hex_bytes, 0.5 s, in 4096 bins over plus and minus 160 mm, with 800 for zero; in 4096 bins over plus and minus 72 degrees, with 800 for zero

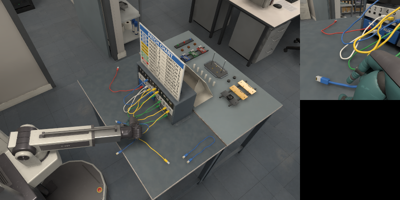R -167 1338 774, -54 83 16, 29 1 96, 9, tips 16 27 122, 15 67 123, 7 36 87, -9 31 79, -18 33 71. Base. Camera 1400, 0 80 59, 100 0 0

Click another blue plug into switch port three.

7ED7ED7F4800800800E678008008008008008008008008008008008008008008008388DD800
